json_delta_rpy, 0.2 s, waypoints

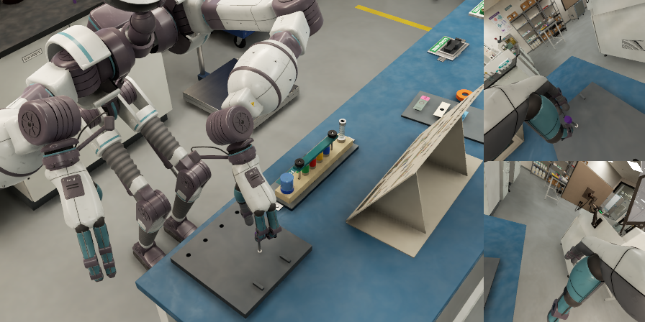R 703 -564 296, 0 1 -100, 86 -50 -1, 119, tips 21 -14 152, 30 130 154, 6 130 155. L 799 -235 111, -1 -1 -100, -98 21 1, 32, tips 22 -32 153, 33 -84 155, 9 -84 154. Base. Camera 1399 -837 1116, -53 51 -68, 74 67 -7

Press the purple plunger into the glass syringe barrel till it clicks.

{"right": {"position": {"x": 0.0, "y": 0.1, "z": 0.0}, "thumb": {"thumb_x": -0.1, "thumb_y": 0.0, "thumb_z": 0.0}}, "left": {"position": {"x": 1.8, "y": 1.7, "z": -9.0}, "thumb": {"thumb_x": -0.1, "thumb_y": -0.3, "thumb_z": -0.1}, "index": {"index_x": 0.0, "index_y": -0.7, "index_z": 0.0}, "middle": {"middle_x": 0.0, "middle_y": 0.2, "middle_z": -0.1}}, "base": {"forward": 0.2, "left": 0.0, "turn_left": 0.0}}
